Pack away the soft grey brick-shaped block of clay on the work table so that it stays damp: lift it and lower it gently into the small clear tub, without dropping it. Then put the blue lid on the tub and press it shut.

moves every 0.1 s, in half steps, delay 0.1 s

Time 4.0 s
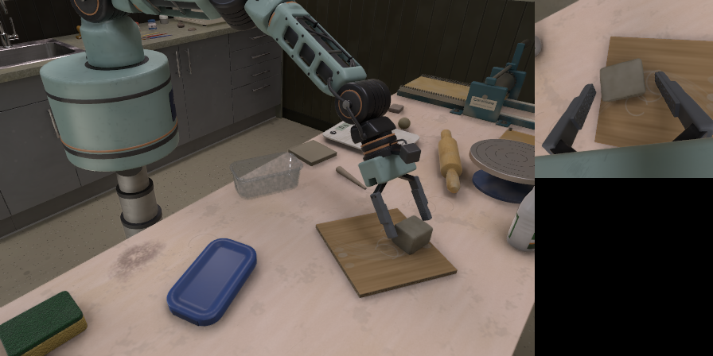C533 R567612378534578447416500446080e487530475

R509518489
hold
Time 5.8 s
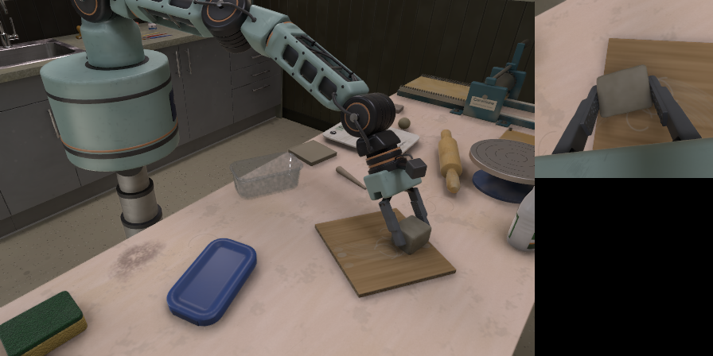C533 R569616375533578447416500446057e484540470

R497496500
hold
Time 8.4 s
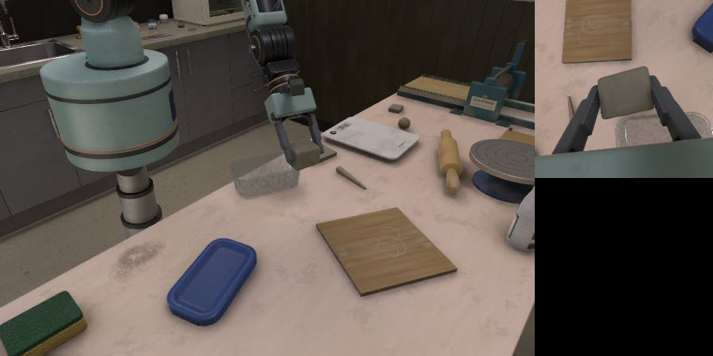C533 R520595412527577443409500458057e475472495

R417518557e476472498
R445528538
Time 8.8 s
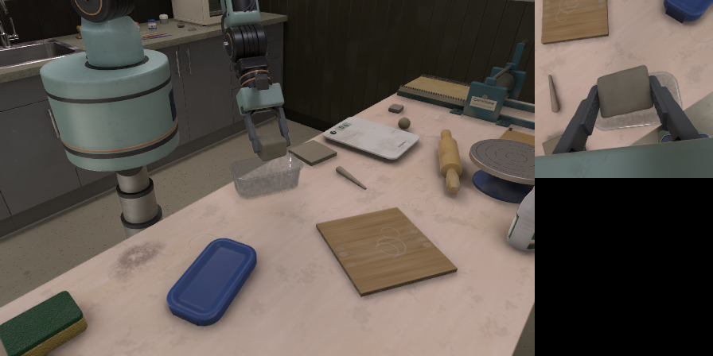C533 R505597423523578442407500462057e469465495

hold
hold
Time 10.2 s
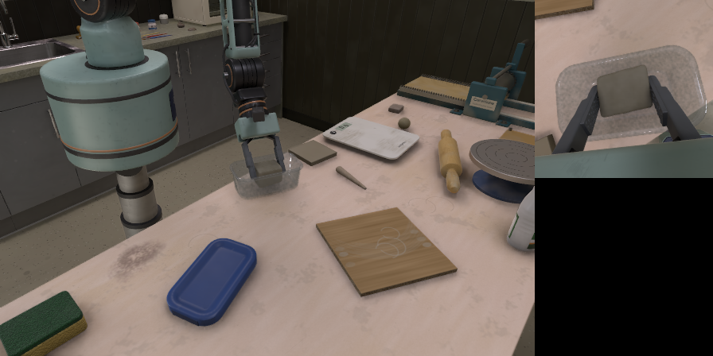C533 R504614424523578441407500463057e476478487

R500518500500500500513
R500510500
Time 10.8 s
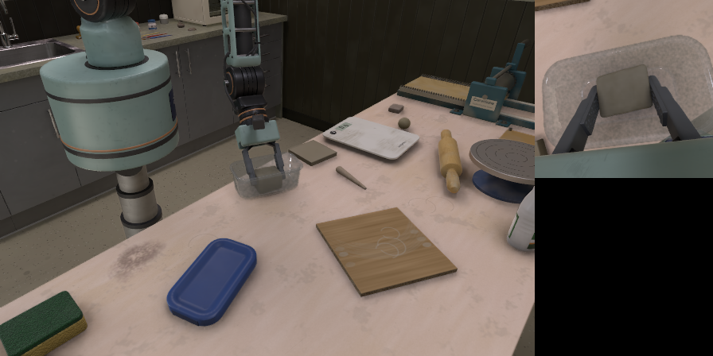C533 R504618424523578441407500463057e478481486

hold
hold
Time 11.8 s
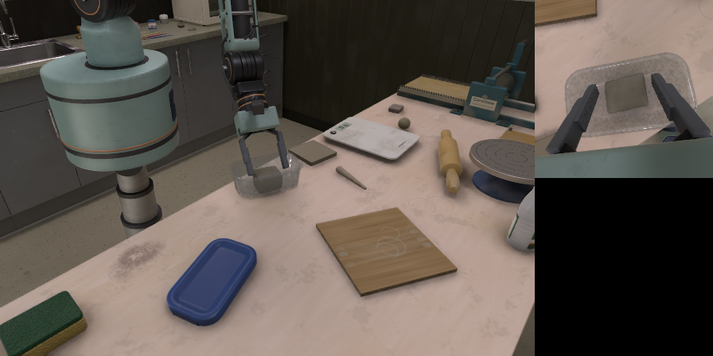C533 R504607423523578442407500463070e474474489

R451458408531534498500
R441486388538540500500
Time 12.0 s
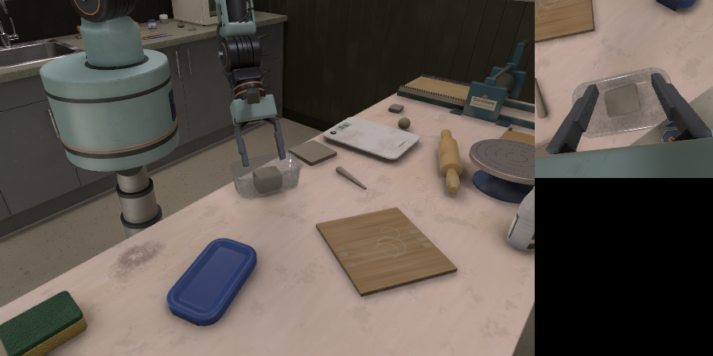C533 R501601419520581445405502469070e470468490

R434504378542544498500
R432510377542546498462
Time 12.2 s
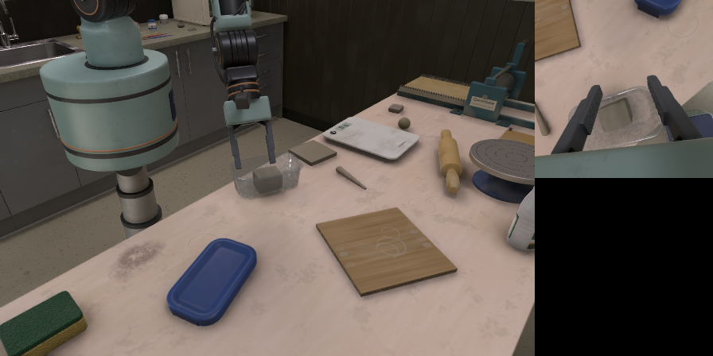C533 R496600409514587452402505481046e468468486

R432510374544546497500
R432510374545546498500e504578414
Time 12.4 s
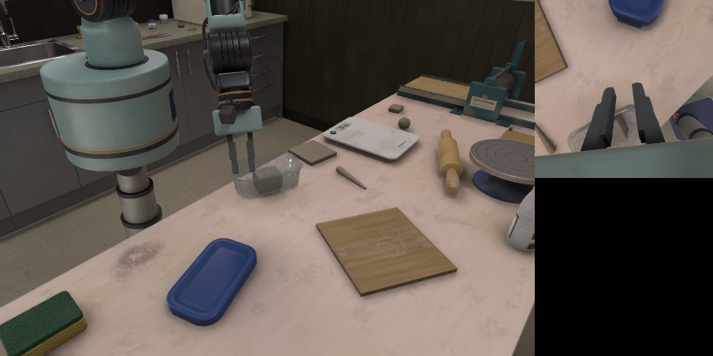C533 R491601399509592461400507495020e468471481

R434508375545546498500e494590401
R434508378545546498500
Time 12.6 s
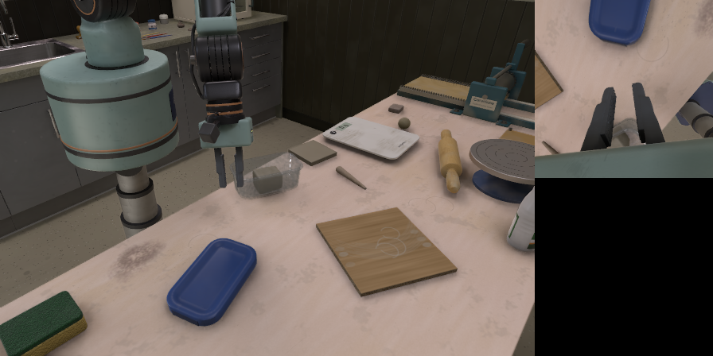C533 R486602389505596472401508508020e468477474

R438508385547548497500
R442512392547548497500
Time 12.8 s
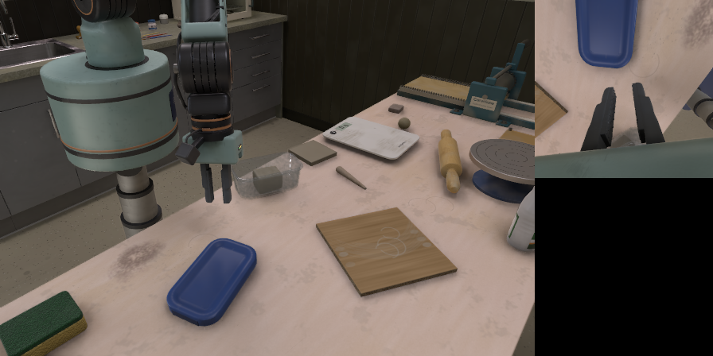C533 R481603379503599484403506522020e467485465

R450528407537540498500
R458544424526528498500
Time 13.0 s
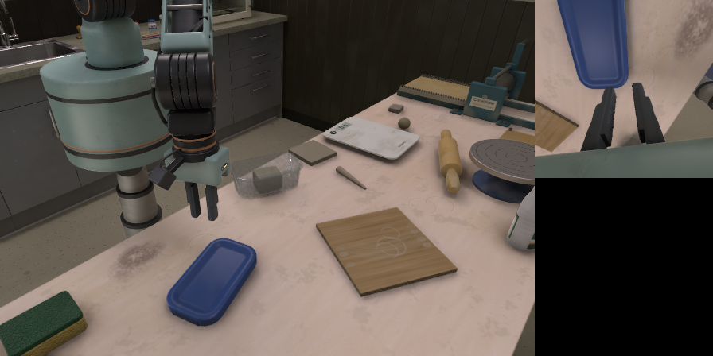C533 R476604370502600497407503536020e464494455

R474554450
R486550474
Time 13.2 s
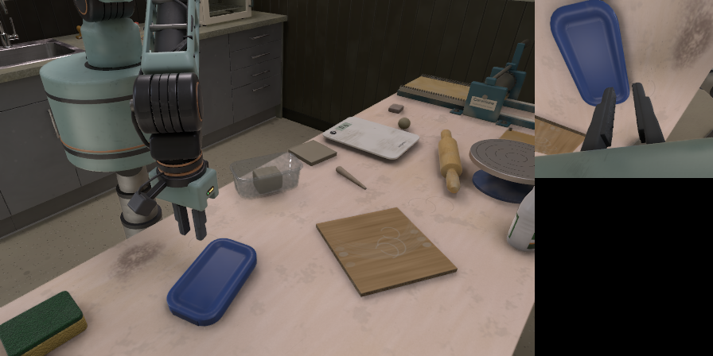C533 R473607363502600504410500543020e459503446

R495534489
R500518497500500500500
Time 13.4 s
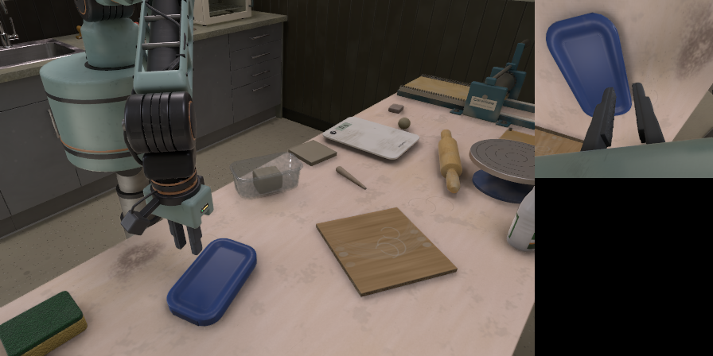C533 R472612361503600505410500545020e456509442

hold
hold
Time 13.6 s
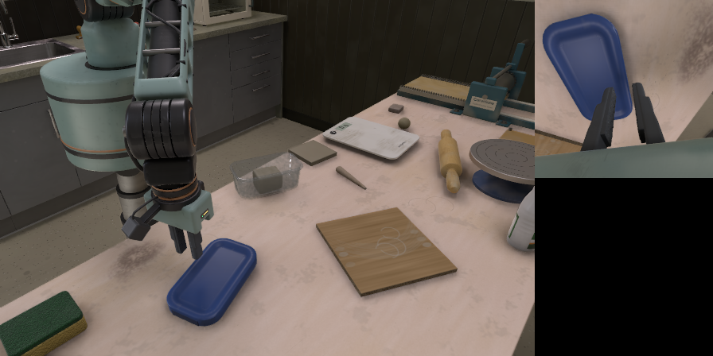C533 R472613361503600505410500545020e456511442

hold
hold
hold
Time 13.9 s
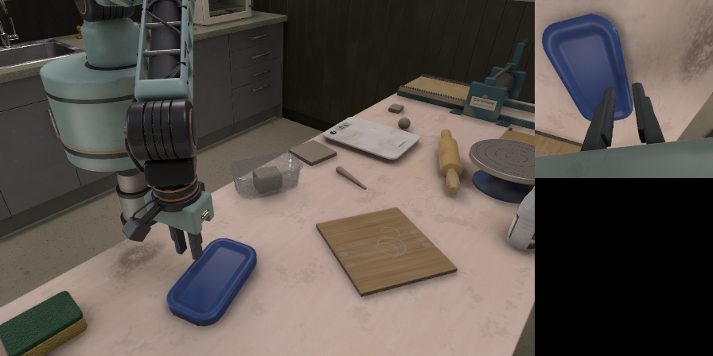C533 R472613361502600505410500545020e456511441

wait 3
R501512501
R501526501
R501538501
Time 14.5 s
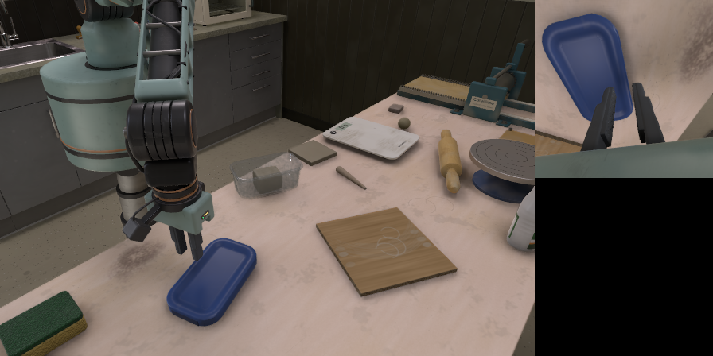C533 R472614361502600505410500545020e456511441

R501542501
R500538503
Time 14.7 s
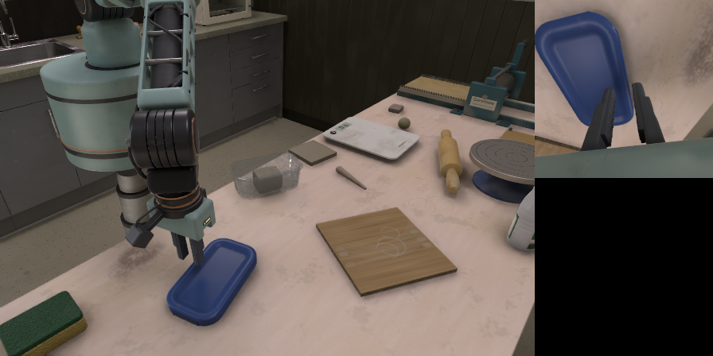C533 R472617361502600505410500545020e456513441

R500530503
hold
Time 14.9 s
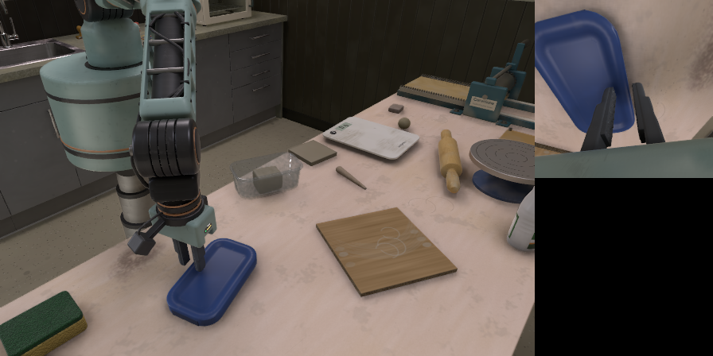C533 R472620362502600505410500545020e456516440

hold
R500506500
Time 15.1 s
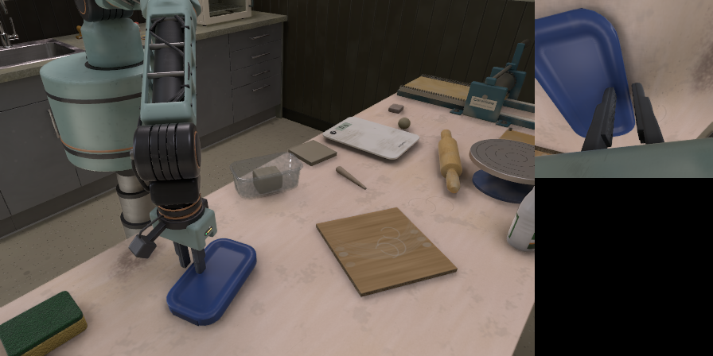C533 R472621362503600505410500545020e456517440

R500506500500500500480
hold
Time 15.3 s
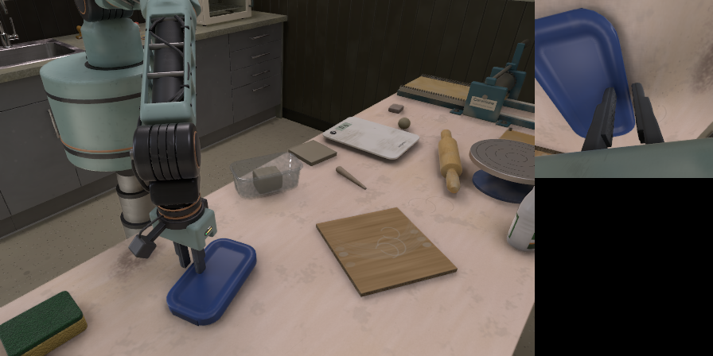C533 R472621362503600505410500544019e456517440

hold
hold
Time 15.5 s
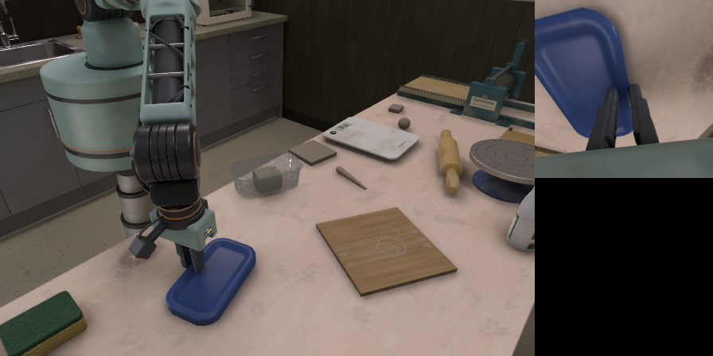C533 R472622362503600505410500544011e456517440

hold
hold
R499488501
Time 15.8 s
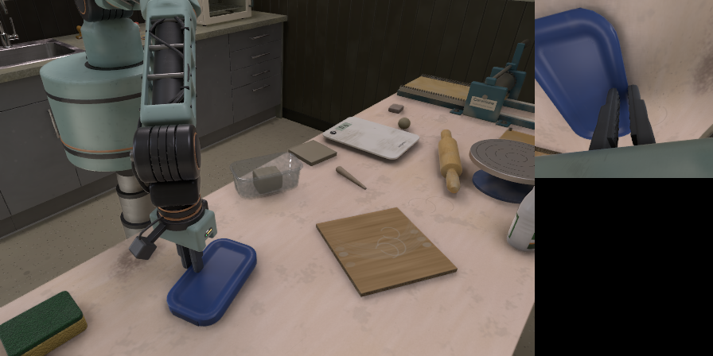C533 R472622362503600505410500544010e456517440

R499470501
R500438500
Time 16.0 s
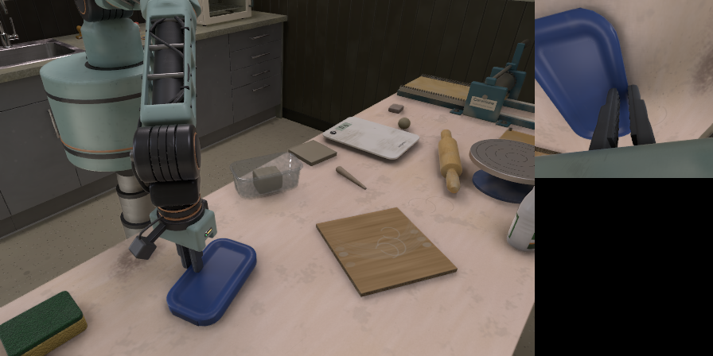C533 R472622362503600505410500545010e456517440

R501410504
R505392517
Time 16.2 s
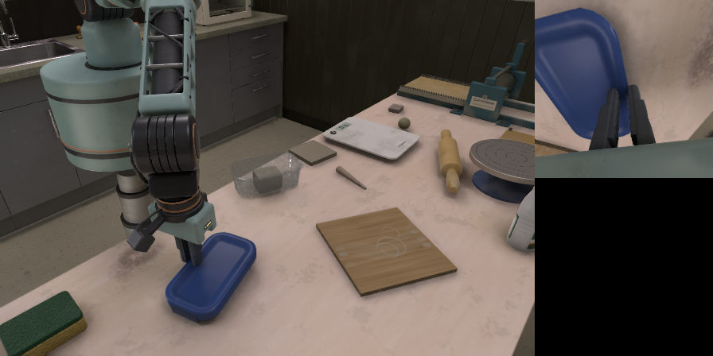C533 R472617362503600505410500545010e456514441

R512394538500502500500
R525418570499516501500e542408570
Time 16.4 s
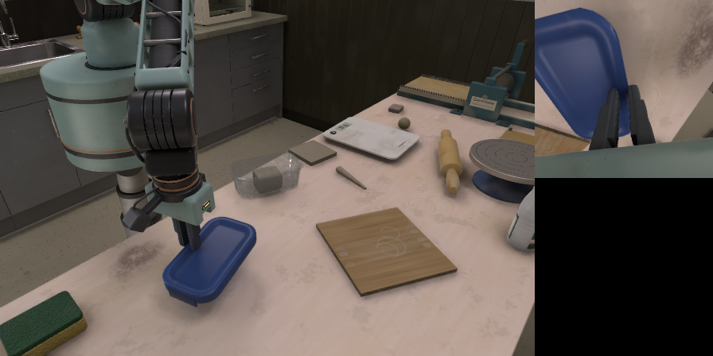C533 R473608363503600505410500545010e457508443

R537448597494530503500
R545476617493538504500
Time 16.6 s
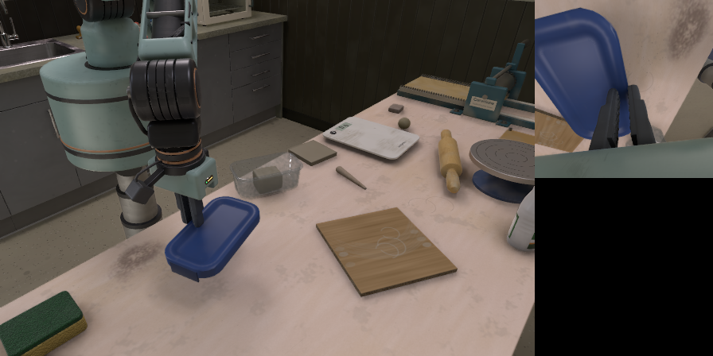C533 R475601368503600504412501548010e459500447

R548490629491540503500
R545496631491538503500
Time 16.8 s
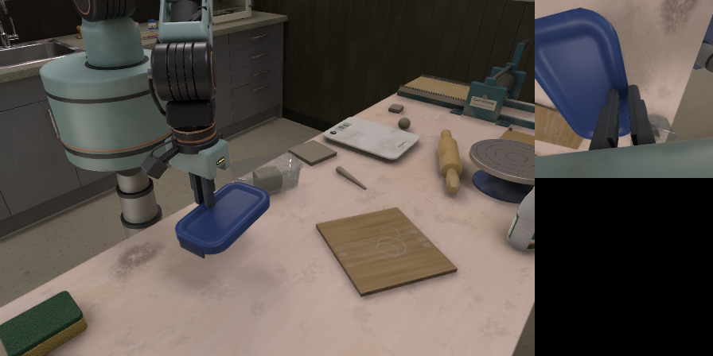C533 R479599378502600501418501557010e464493456

R546498633493536501500
R546500633493536501500
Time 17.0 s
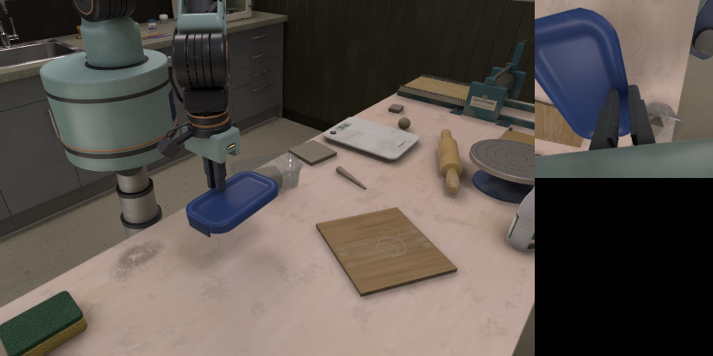C533 R482599388502600499425502566010e469488465

R548500631493536501500
R546500633493536501500
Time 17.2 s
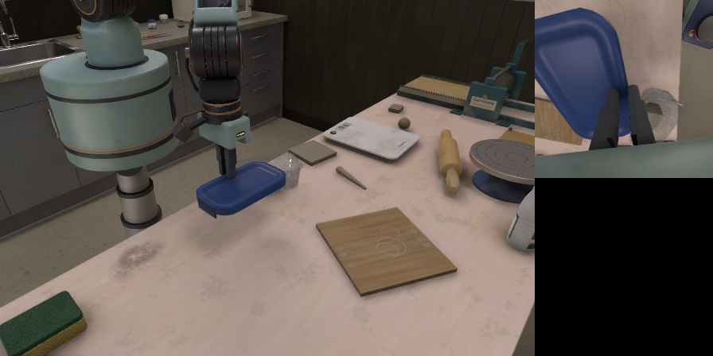C533 R486599399501600497432504573010e473483474

R546498633493536504500
R546498633493536504500
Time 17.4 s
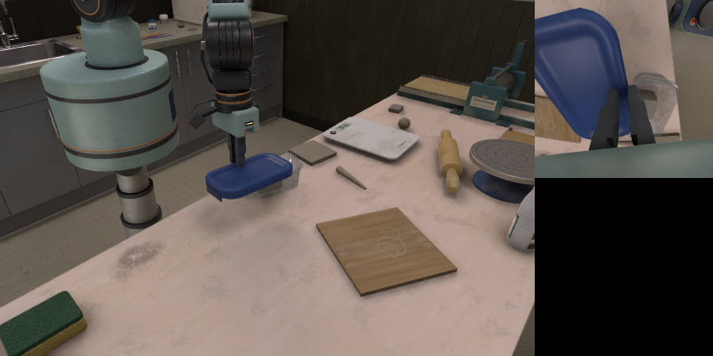C533 R490599410501600494440505580010e476480483

R546500630493536504500
R542504617493534501500
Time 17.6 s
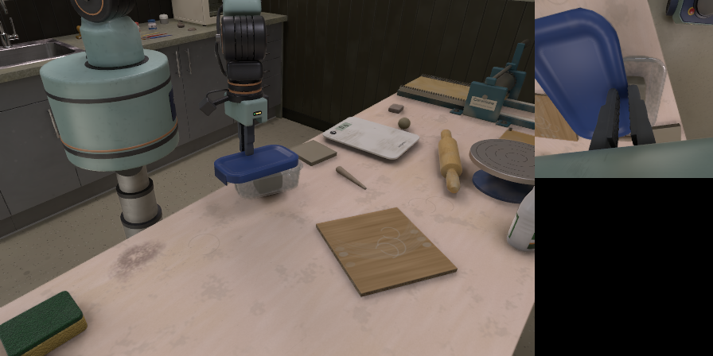C533 R493599421499600492448506585010e478478493

R534508600493530501500e524506601
R522518570496520501500e519514570
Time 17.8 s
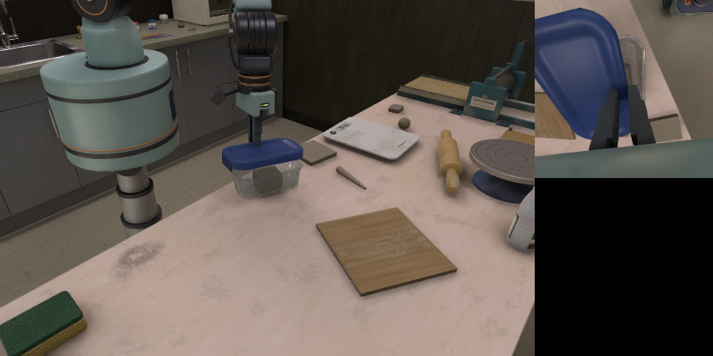C533 R497600430497599490456508590010e481477503

R514524544
R508522520500504500500
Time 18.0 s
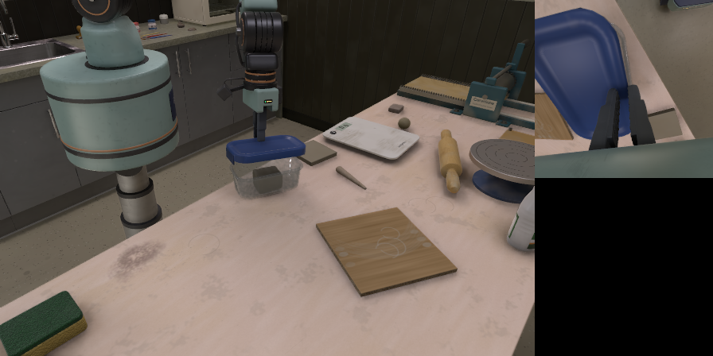C533 R499601436496599489462509592010e482478510

hold
hold
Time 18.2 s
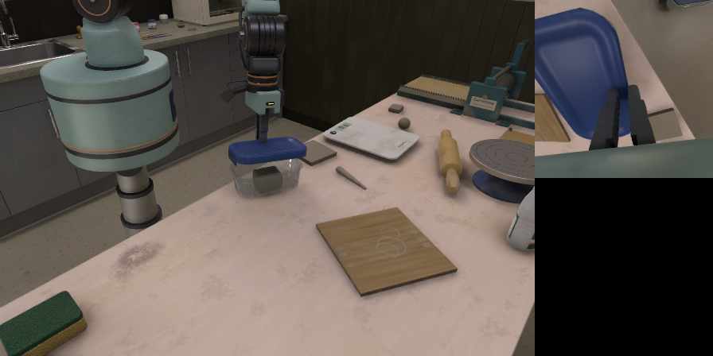C533 R499603438496599489463509592010e483479512

hold
hold
R497508500
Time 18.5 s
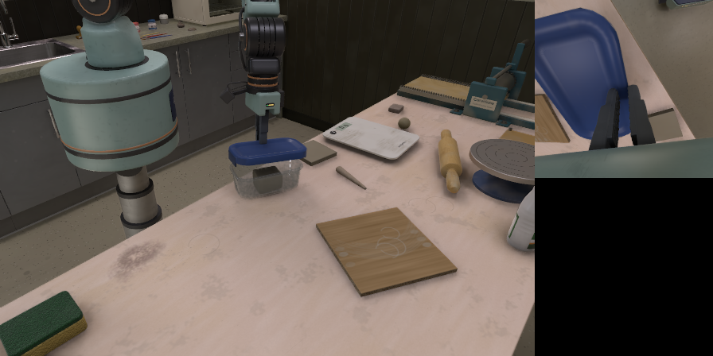C533 R499603438496599489463509592010e484480512

R496518501
R496530501
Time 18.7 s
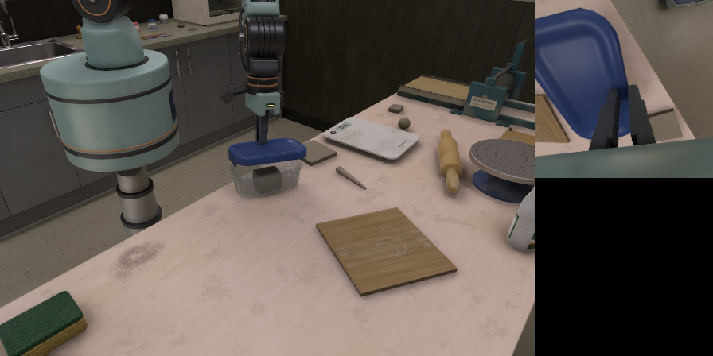C533 R499604438496599489463509592010e484480512

R499532501
R502526496
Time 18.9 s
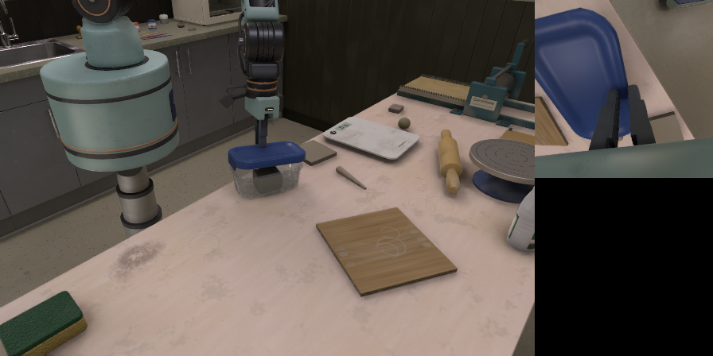C533 R499606438496599489463509592010e484481511

R502516490
R498506486
